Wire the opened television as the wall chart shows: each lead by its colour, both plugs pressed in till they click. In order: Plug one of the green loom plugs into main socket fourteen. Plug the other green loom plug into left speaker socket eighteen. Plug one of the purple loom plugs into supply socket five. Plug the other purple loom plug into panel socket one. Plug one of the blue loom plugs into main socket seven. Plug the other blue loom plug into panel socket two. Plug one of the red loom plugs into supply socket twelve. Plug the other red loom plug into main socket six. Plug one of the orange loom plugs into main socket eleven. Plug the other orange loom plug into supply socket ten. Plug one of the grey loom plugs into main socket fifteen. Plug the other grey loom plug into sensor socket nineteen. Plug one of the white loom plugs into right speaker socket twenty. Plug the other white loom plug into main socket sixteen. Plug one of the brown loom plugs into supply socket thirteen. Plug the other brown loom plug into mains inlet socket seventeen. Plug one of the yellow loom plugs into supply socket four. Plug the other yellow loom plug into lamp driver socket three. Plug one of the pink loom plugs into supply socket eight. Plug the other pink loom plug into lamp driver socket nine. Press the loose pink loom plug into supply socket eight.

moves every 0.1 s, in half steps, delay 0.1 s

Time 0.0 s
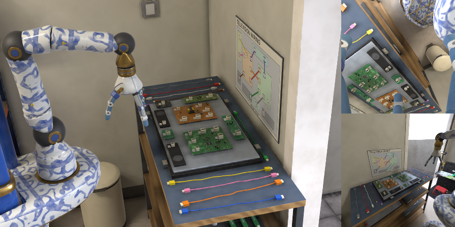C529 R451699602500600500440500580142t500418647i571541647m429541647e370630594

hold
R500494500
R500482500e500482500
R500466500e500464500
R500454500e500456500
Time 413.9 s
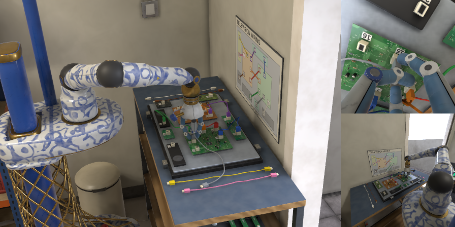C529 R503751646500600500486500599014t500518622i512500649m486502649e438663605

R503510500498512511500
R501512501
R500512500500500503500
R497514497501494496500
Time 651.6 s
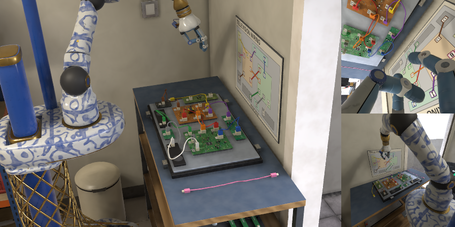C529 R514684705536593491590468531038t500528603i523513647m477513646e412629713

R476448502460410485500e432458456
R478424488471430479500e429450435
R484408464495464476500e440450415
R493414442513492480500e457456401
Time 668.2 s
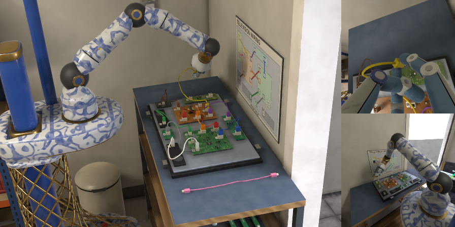C529 R513727740478568570566563459021t500528603i513504650m487505650e455645699

R517512491502544540500
R516514488502540537500
R516522488501536534500
R514534491503528527500
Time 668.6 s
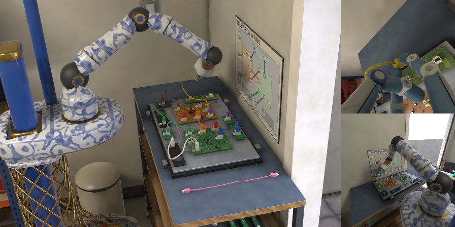C529 R516729738481563576535576446021t500528603i513504650m487505650e458648698

R512546492502520521500
R510548495501514514500
R507544495500510508500
R504532496500508506500
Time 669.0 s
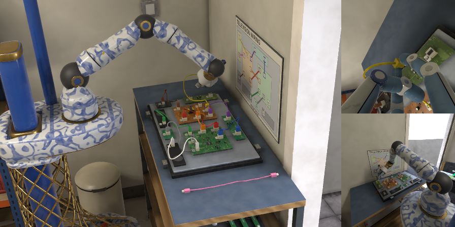C529 R519740737483559579514581443021t500528603i513504650m487505650e463656696

R503520497502504504500
R501508499501502501500
hold
hold
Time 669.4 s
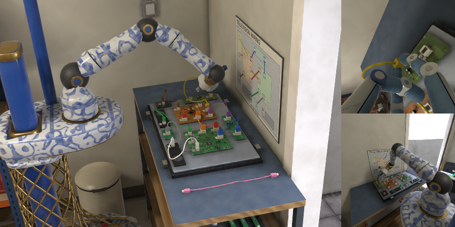C529 R519743736484558580511582443021t500528603i513504650m487505650e464658695

hold
hold
R508502500499502501500
R520504499499502504500
R535508500500504506500
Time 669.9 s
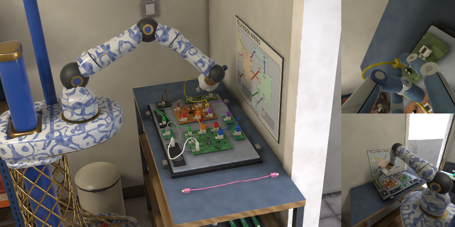C529 R520743736484558580510581443021t500528603i513504650m487505650e465659695

R544510500502506507500e520546493
R535512500500506506500
R521514503502504504500
R507512504501502501500
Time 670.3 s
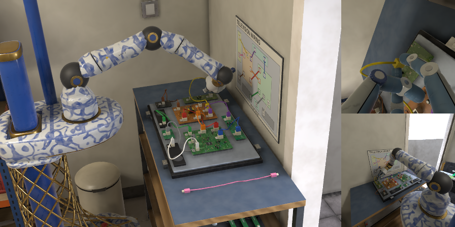C529 R528745736484558580504582442021t500528603i513504650m487505650e469668694

R499510504
hold
hold
hold
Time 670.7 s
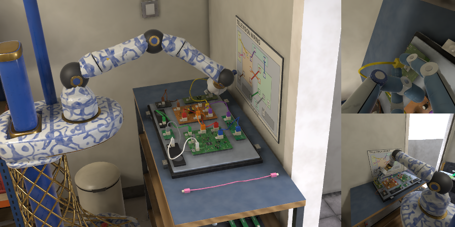C529 R529747737484557581503582443021t500528603i513504650m487505650e469670693

hold
R499502501
R497504503
R494504503
R494504503
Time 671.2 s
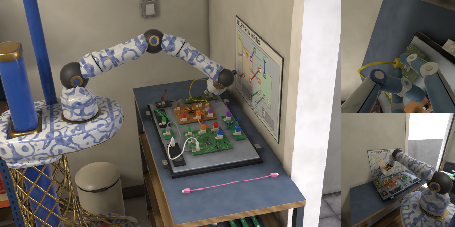C529 R529748738484557581503582443021t500528603i513504650m487505650e469670694

R497504503
R499504501
R499504501
R499506501
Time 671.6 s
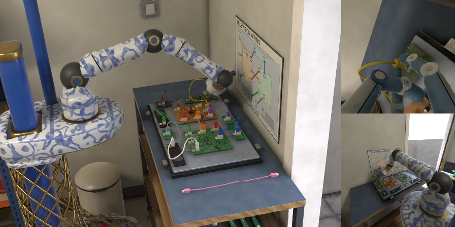C529 R528749738484557581503582443021t500528603i513504650m487505650e469670694

R500506500
R500506500
hold
hold
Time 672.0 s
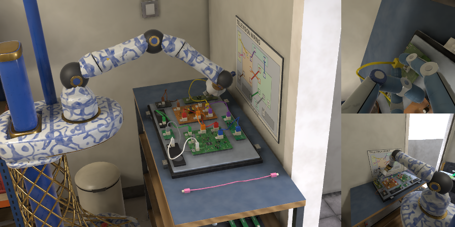C529 R528750738484557581504582443021t500528603i513503650m487504650e469670694

R499502501490500499500
R500502503481500497500
R497502506471498493500
R497502506461498492500
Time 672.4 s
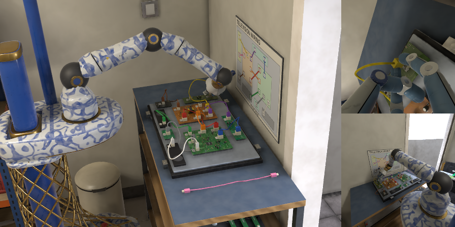C529 R528750738485564575505576436021t500528603i513502650m487503650e467667698

R498502509454498491500
R498502509450498489500
R498502509449498488500
R498502509449498488500
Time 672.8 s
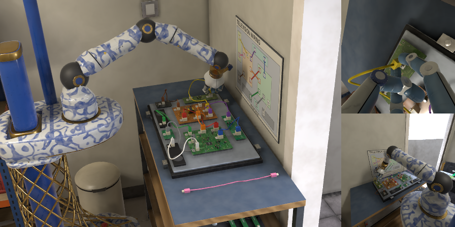C529 R527750739489584554511555417020t500528603i513501650m487503649e461662707

R498502509449496488500e456510571
R498504509451496488500
R499504510454498488500
R498504509460498490500
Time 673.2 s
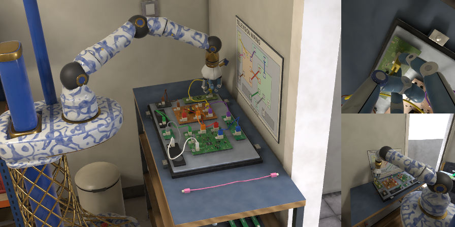C529 R527751740497599516517516403021t500528603i513502650m487504650e451664724

R497504506469498493500
R500504503480500495500
R500504500496500499500
R501504496509500502500
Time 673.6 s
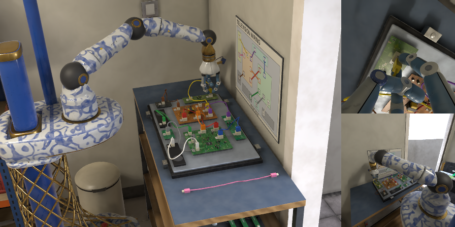C529 R527751740502600498518497402021t500528602i513502650m487504650e449668728

hold
hold
hold
R499504499501500501500
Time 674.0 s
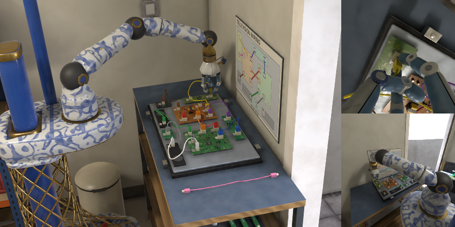C529 R527751740501600501518501402021t500528603i513502650m487504650e449667727

Rt500491516
Rt500489519
Rt500490517
Rt500494510
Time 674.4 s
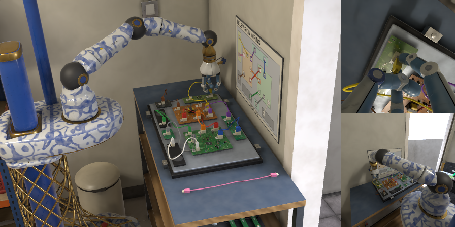C529 R527751740500600502518502402016t500520617i513502650m487504650e449666727

Rt500497506
Rt500498505
Rt500498505
hold
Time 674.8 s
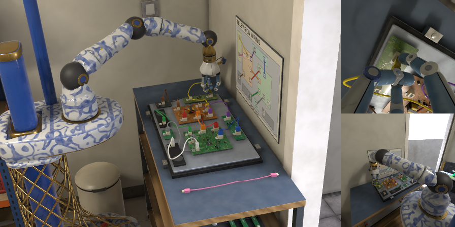C529 R527751740500600502518502402013t500517625i513502650m487504650e449666727

hold
hold
hold
R500506497499506501500
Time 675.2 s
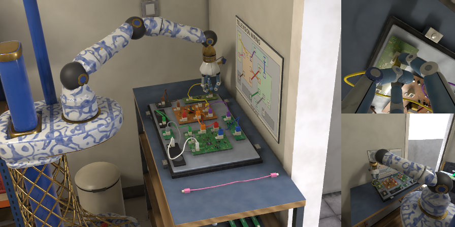C529 R527751740500600502518502402013t500517627i513502650m487504650e449666727

R501508499499510501500
R501510499499510501500
R500512497499510501500
R500512497
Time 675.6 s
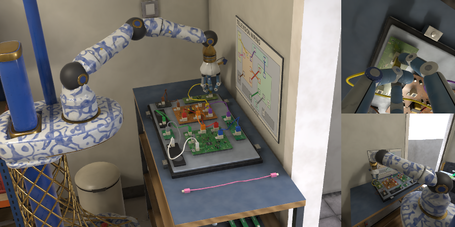C529 R527752740500600502510502401013t500517626i513501650m487503650e450667727

R501514499499502504500
R501514499499494504500
R500516497499488504500
hold
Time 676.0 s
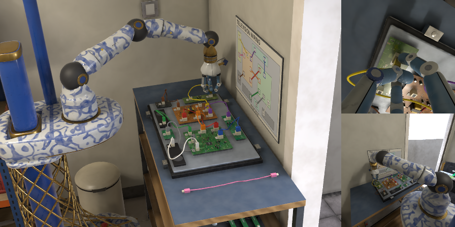C529 R527752740498600502513502401013t500517626i513501649m487503649e451668726

R499516499500498500500
R499518499500506494500
R496518499501512490500
R499514499
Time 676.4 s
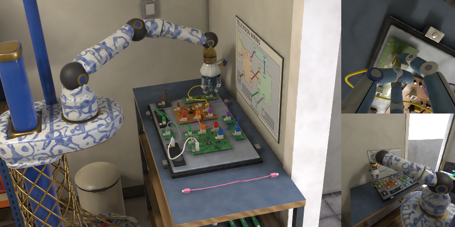C529 R527753740501600502512502401013t500517626i513501649m487504649e450668727

R499514499
R500516500497494506500
R501516501496490510500
R500516500497496506500
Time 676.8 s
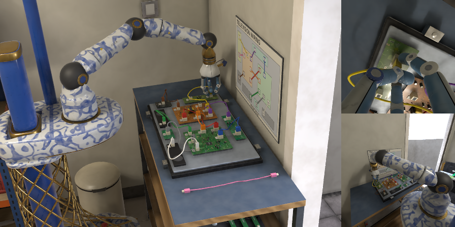C529 R527754740500600502513502401014t500518625i513502649m487504649e450667727

R499516499501502499500
R499516499
Rt500499499
R500512500
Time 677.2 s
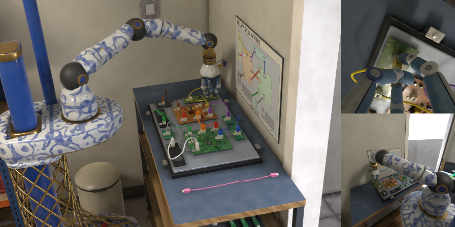C529 R527754740500600502513502401014t500518625i513502649m487504649e450668727

R500508500
Rt500499499
Rt500499498
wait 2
R499508499t500499500
R499506499
R499504499t500499501
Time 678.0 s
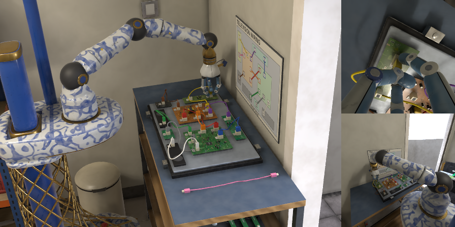C529 R527754740500600502513502401014t500518619i513502650m487504650e450668727

hold
Rt500499502
hold
Rt500499502
Rt500499502
Rt500507490
Rt500510484
Rt500509484
hold
